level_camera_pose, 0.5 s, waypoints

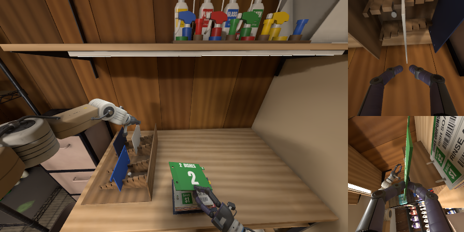R 90 513 243, -66 -3 75, -29 93 -22, 0, tips 0 -7 145, 0 7 146. L -251 428 591, -2 70 72, -100 0 -3, 13, tips 0 15 145, 0 -14 146. Base. Head -2 32. Camera 1502, 0 53 85, 100 0 0
R523628311434497575471593478000t500500500i500500500 L437607398498570572400500497013t500500500i500500500 B500500500 E500500

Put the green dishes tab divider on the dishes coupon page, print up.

R524645308448499585500600500000t500525483i500462472 L437609398497570572400499496012 E501500
